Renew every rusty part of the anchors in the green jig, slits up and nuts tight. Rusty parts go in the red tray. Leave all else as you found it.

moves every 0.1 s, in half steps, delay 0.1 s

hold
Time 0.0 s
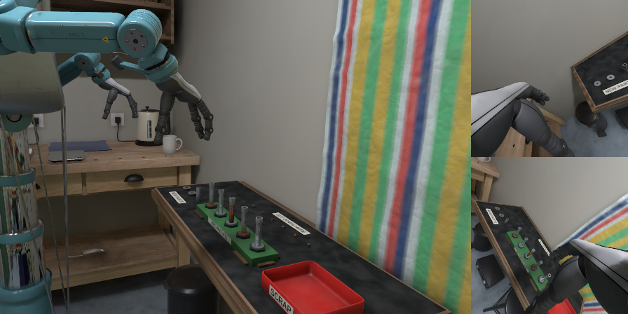C512 R474528433500600500572500570096t515488623i521606624m504606625e389477421 L400534572500600500428500430096t515512623i521394624m504394625e318510581

Le503498512
Le508492527
Le512488536
hold
hold
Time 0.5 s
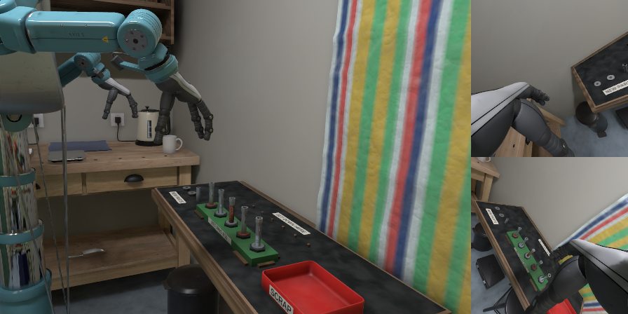C512 R474528433500600500572500570096t515488623i521606624m504606625e389477421 L400534572500600500428500430096t515512623i521394624m504394625e319508585

hold
hold
B500495498
B501487495
B502479492
B502471489
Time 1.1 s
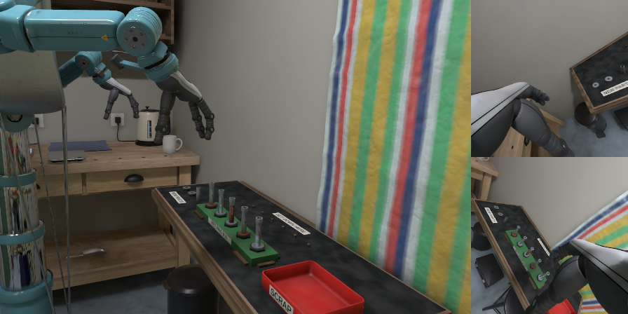C512 R476528430500600499572500569096t515488623i521606624m504606625e390477419 L403534569500600500428500431096t515512623i521394624m504394625e322508584

B502464486
B502457483
B503451481
B503446479
B503441477
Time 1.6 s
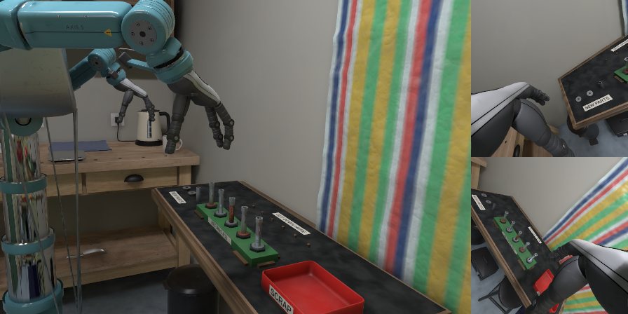C512 R487528404500600500576500564096t515488623i521606624m504606625e400477401 L423534548500600500423500436096t515512623i521394624m504394625e341508570

B503437476
B504435475
B504433474
B503432474
B503432474
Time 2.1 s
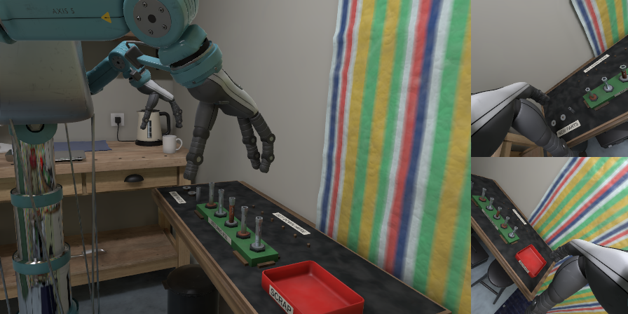C512 R502528359500600500583500556096t515488623i521606624m504606625e415477363 L454534509500600500417500444096t515512623i521394624m504394625e377508537

B503434474
B503436475
B503439476
B503443478
B503448480
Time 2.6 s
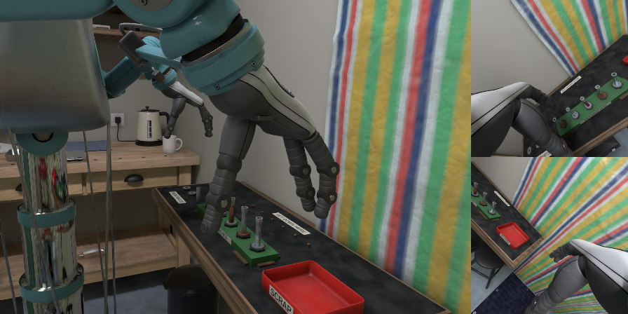C512 R510528318500600500588500548096t515488623i521606624m504606625e425477331 L477534472500600500412500453096t515512623i521394624m504394625e403508508

B503454482
B503460484
B502467487
B501475490
B501482493
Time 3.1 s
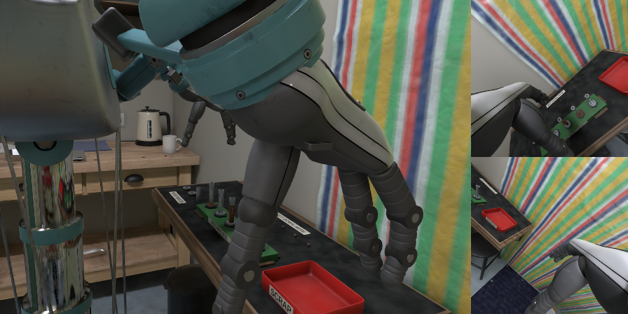C512 R514529293500600500591500542096t515488623i521606624m504606625e429477311 L489534449500600500409500458096t515512623i521394624m504394625e417508489

B501490496
hold
hold
hold
hold
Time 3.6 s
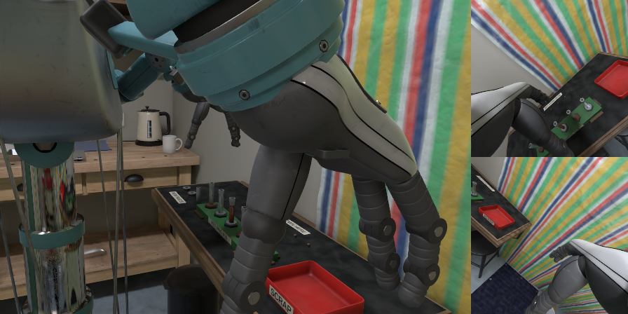C512 R514528291500600500591500542096t515488623i521606624m504606625e429477309 L490534447500600500409500458096t515512623i521394624m504394625e419508487

hold
hold
hold
hold
E506500
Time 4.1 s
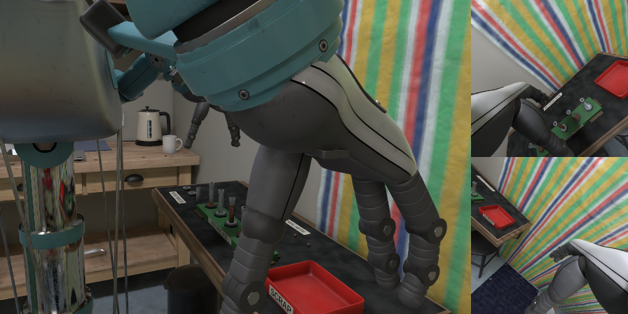C512 R514528291500600500591500542096t515488623i521606624m504606625e429477309 L490534447500600500409500458096t515512623i521394624m504394625e419508487

E525500
E554500
E586500
E615500
E635500
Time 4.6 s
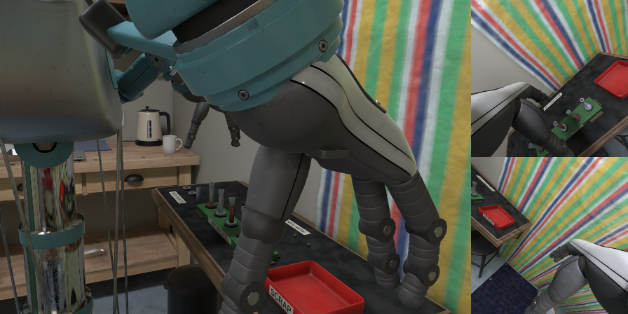C512 R514528291500600500591500542096t515488623i521606624m504606625e429477308 L490534447500600500409500458096t515512623i521394624m504394625e419508487

E644500
E641500
E628500
E604500
E571500
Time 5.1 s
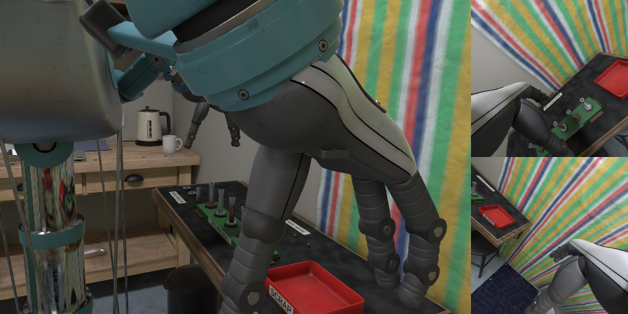C512 R514528291500600500591500542096t515488623i521606624m504606625e429477309 L490534447500600500409500458096t515512623i521394624m504394625e419508487

hold
hold
hold
hold
hold
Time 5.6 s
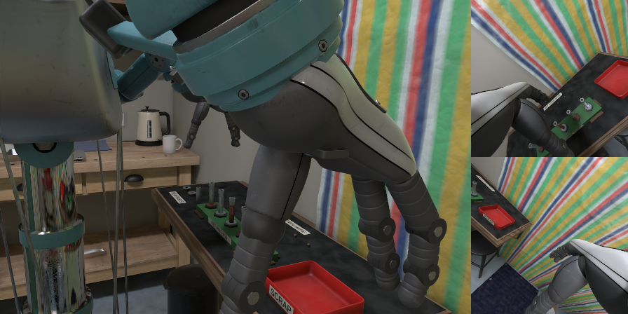C512 R514528291500600500591500542096t515488623i521606624m504606625e429477309 L490534447500600500409500458096t515512623i521394624m504394625e419508487

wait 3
Li498500500m500512501
Li496500500m500543488
Li495500500m501558464
Lm502544455
Li498500500m502520465
hold
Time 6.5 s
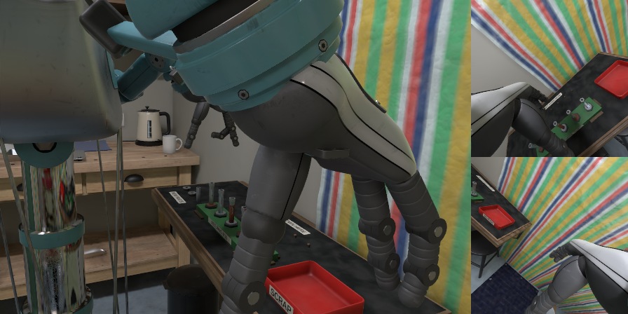C512 R514528291500600500591500542096t515488623i521606624m504606625e429477309 L490534447500600500409500458074t515512623i516395624m505451594e419508487

Lm500502493
Lm500501495
Rm500499500
Ri498500500m500488501
Ri496500500m500457488
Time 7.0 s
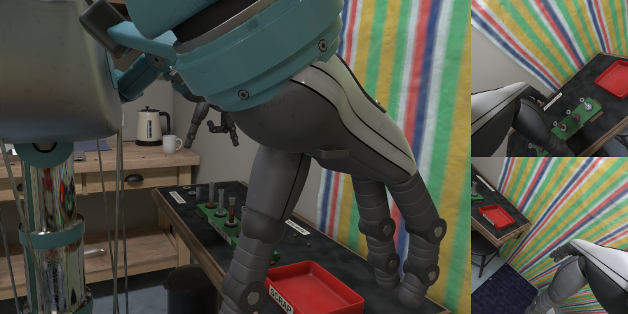C512 R514528291500600500591500542096t515488623i521606624m504606625e429477309 L490534447500600500409500458072t515512623i516395624m506456575e419508487

Ri495500500m501442464
Rm502456455
Ri498500500m502480465
hold
Rm500498493
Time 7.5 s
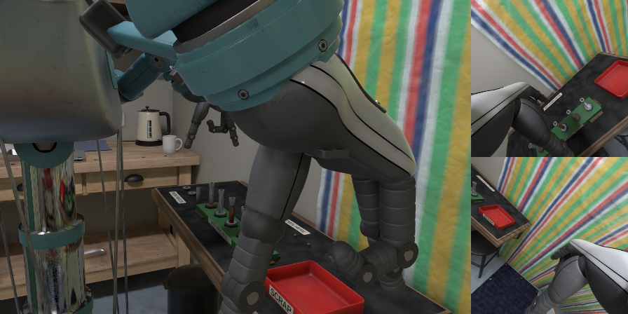C512 R514528291500600500591500542072t515488623i516604624m506546583e429477308 L490534447500600500409500458072t515512623i516395624m506457574e419508487

Rm500499495
R501494507t500505501i499495501 L501494503500504500500t500495501i499504501
R504484524500502500500t500510501i499489501 L500484511500512500500t500490501i499510501e514490533
R507466552500504500500t500512501i500488501 L499466522500526500500t500488501i500511501e521484560
R510444588500508500500t500513500i500487500 L498442539500544500500t500487500i500513500e517478578
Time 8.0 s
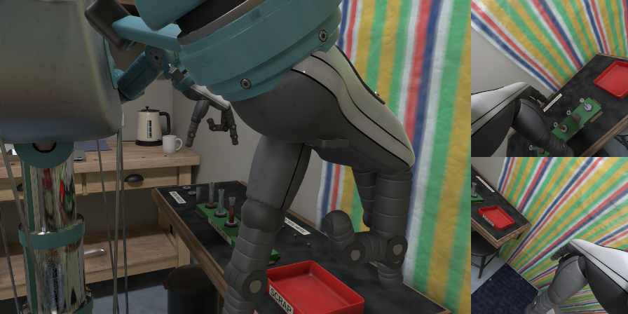C512 R514527293500600500591500541064t515493624i515599625m506543574e429477308 L490532447500600500408500462064t515507624i515400625m506457574e420507490

R511438615500510500500t500512500i500487500e482512510 L497428549500558500500t500488500i500513500
R513448627500510500500t500513500i500487500e495524515 L498426554500564500500t500487500i500513500
R516464630502512501500t500514500i500487500 L499440555499566502500t500486500i500513500
R516484630502512501500t500512500i500488500 L500462553499568502500t500488500i500512500
R511496630502512501500t500510500i500488500 L500484553499568502500t500490500i500512500
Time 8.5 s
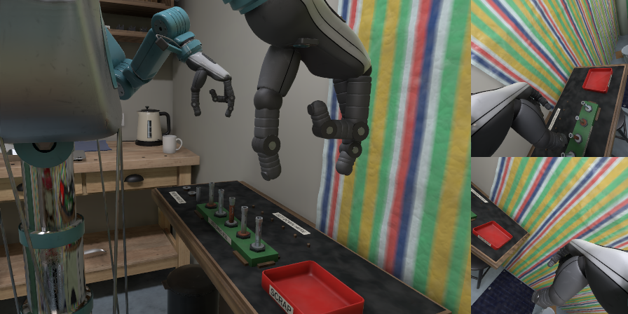C512 R517514322500600499594501533034t515512624i515579625m506543574e426480310 L490515460500600500401500512034t515488624i515420625m506457574e423500512

R507498630503512499500t500509500i500495500 L498494554499568502500t500491500i500507500
R508498629501512498500t500508500i500495500 L497500556499568502500t500492500i500505500
R508500629500510500500t500500499i500496500 L498500554498568499500t500501500
R507500626502510501500t500499500i500499500 L499500555498568499500t500497499i500507499m500500499
R504500627503512499500t499500500i500499500 L499500555500568500500t500498500i500502500m500499500
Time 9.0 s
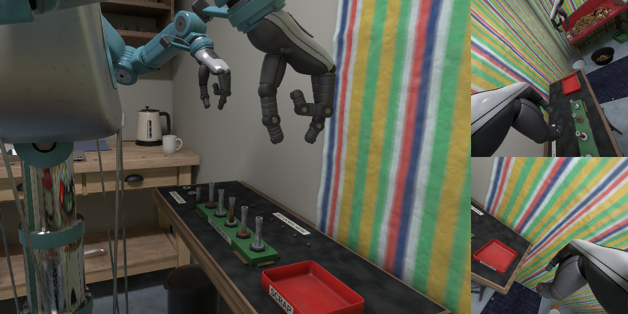C512 R519513357500600499597501523015t515525624i515568625m506543574e438483312 L489513474500600500427500568016t515475624i515431625m506457574e418490531

R500500625503512499500t500506500i500496499m500500499e606512533 L498500554500568500500t500496499i500502499m500499500
R497500624502512501500t500503500i500499500m500501500e606528557 L496500553499568502500t500500501i500498500m500500501
R497502624502512501500t500502500i500497500e596552589 L498500554499570502500t500499500i500501500
R496502625502510501500i500501500m500500501e581564618 L498500552500570500500t500496499i500505499m500500499
R493500626502510501500 L498500554500568500500t500499500i500499501m499500500
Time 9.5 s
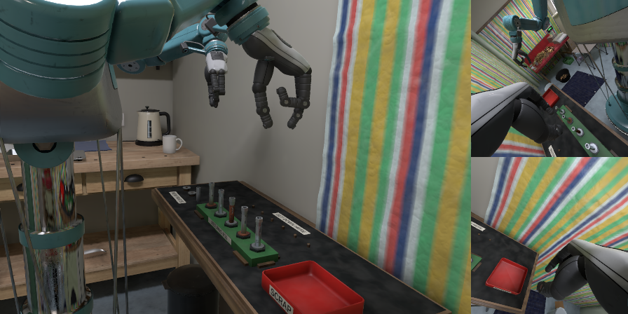C512 R519513389500600499599500511013t515527624i515566625m506544574e464491325 L489513489500600500481500598014t515474624i515434625m506456574e423481536

R489498625502510501500 L498500554500568500500m500500501
R490498614500508500500 L498500548501562498500i500497501m500500501
R492500591500506500500 L499500537501548498500e531466494
R492500571500506500500 L500500529502538501500e524462500
R490498566502506501500e545478547 L499500526502534501500e523464502
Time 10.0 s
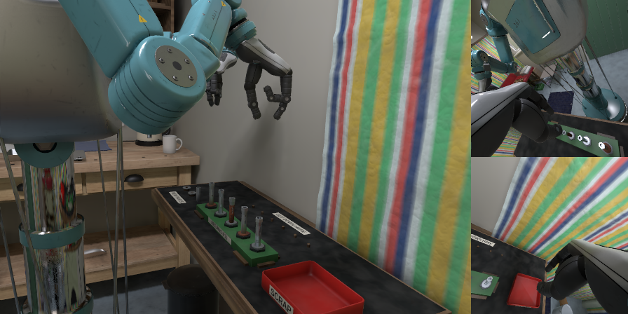C512 R517513421500600499600500502013t515527624i516566625m506543575e478502362 L488513503500600499539501592013t515473624i516433626m506456575e434471534

R489498576502506501500e595428528 L499500522502528501500e517470501
R491500584500508500500e608402538 L501500518500522500500e513474501
R491502588500510500500e583412564 L501502513500516500500e509480500
R485500596502510501500e553432588
R482500593502508501500e527452591 L499500502
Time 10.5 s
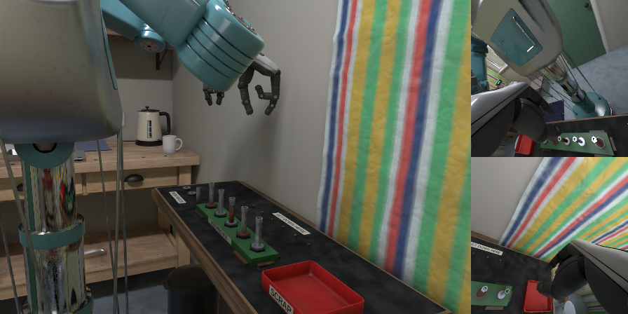C512 R515513440500600499600500495013t515527624i516566625m506543575e497486372 L488513507500600499558501582013t515473624i516433626m506456575e437465534

R486500570502506501500e510472570
R492500542502504501500e500486544
R498500519
hold
hold
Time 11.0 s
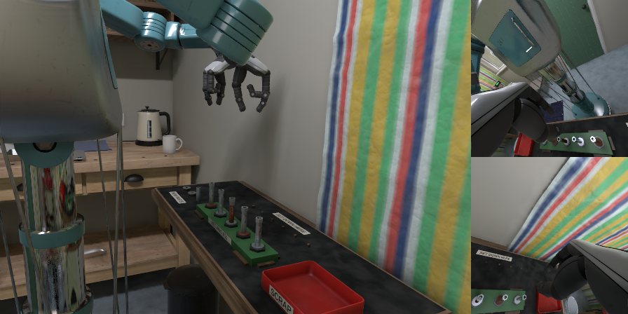C512 R512513456500600500600500490013t515527624i516566625m506543575e500478388 L488513508500600500558500581013t515473624i516433626m506456575e437465534

hold
hold
R500506500e500506500 L500506500e498514499
R500516500e502516501 L500516500e500530496
R501528498e502528501 L500528500e500544496
R501536498e503536499 L500538500e500552496
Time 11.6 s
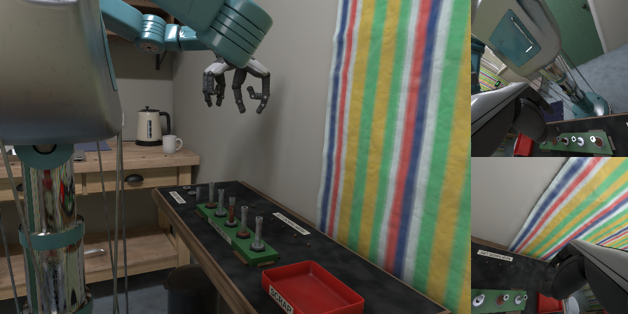C512 R512516457500600500600500490013t515527624i516566625m506543575e500482388 L488516507500600500558500581013t515473624i516433626m506456575e437470533

R500546500e502542501 L500546500e501558494
R500552500e502544501 L500552500e499560493
R500554500e503544499 L500554500e501558494
R500548500e504542500 L500548500e500554496
R500542500e504540502 L500542500e501550498
